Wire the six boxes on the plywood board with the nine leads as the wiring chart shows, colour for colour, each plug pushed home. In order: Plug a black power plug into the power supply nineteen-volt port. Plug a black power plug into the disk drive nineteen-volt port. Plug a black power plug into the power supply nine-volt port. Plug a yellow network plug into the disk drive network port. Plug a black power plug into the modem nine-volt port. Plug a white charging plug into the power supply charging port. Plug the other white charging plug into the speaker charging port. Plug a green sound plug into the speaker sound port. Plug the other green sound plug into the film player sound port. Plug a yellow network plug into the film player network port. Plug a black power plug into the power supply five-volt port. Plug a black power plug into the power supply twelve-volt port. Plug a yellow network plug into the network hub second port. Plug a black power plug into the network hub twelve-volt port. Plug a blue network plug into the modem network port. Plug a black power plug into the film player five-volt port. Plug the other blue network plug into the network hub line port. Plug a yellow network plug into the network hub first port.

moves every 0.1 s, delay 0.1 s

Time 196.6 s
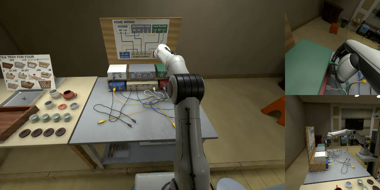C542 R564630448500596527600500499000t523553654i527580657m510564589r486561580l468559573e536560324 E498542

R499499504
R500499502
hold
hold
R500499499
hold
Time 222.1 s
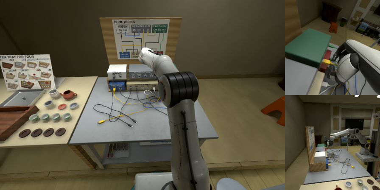C542 R540631440501595531600500496006t524547654i525586657m509561600r485558587l469556578e528555317 E498542

Rt500505500i500495500
Rt500504500i501494500m500500501
Rt500503500i501494500
Rt500499500i501494500
Ri500494499
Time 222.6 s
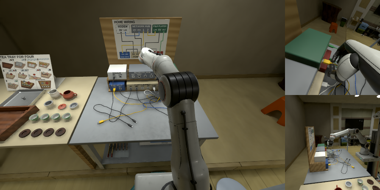C542 R540631440501595531600500496000t524553655i526578657m509562605r485558594l469556585e528555317 E498542

Ri500494499
Rt500503499i500498499r500500499
Rt501507498i501496497m500500498r500500497l501500498
Rt501510497i501494496m500500495r500500496l501501496
Rt501509496i501493495r500500496
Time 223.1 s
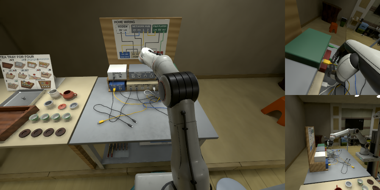C542 R540631440501595531600500496000t524553655i527575657m509562604r486558592l470556583e528555317 E498542

Ri501493496m500500495r500500496l501501496
Rm500500496r500500496l501501497
R500498501m500500496r500501496l501501497
R500499502m500500496r500501496l500501497
R501499503m500500496r500501496l500501497
